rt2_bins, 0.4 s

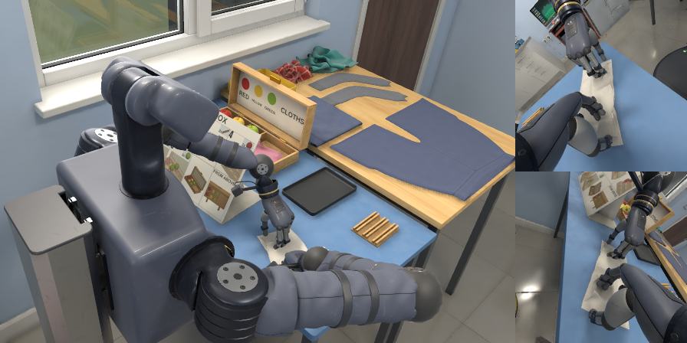R 449 -9 17, 0 1 -100, 47 88 1, 45, tips 15 17 124, 24 77 126, 6 76 125, -10 40 66, -21 39 60. L 514 152 17, -1 9 -100, -4 100 9, 37, tips 15 -22 124, 23 -75 125, 7 -72 125, -10 -40 66, -22 -40 59. Base. Camera -243 -606 1061, 53 60 -60, 78 -63 7

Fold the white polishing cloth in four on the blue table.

0 125 123 126 128 126 128 136 128 128 128 128 128 128 128 128 128 128 128 128 128 128 128 127 133 127 132 128 139 162 128 127 128 129 130 128 128 128 128 128 128 128 128 128 128 128 128 128
